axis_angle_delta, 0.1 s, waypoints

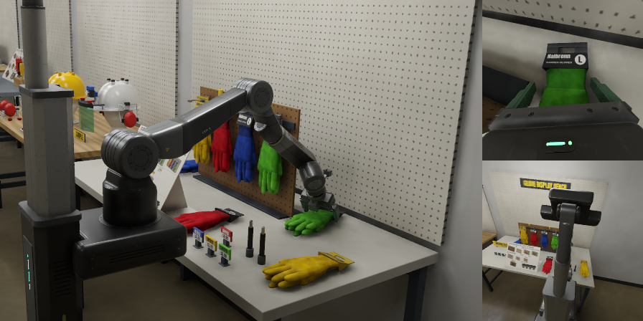R 840 57 28, 54 29 -79, 40 -92 -7, 110. Base. Camera -533 -1320 718, 57 78 -25, 81 -58 4

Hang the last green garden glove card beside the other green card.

position: 0.0 0.0 0.0; rotation: -0.65 -0.03 -0.76 0.6; gripper: 10.7
base: 0.0 0.0 0.0
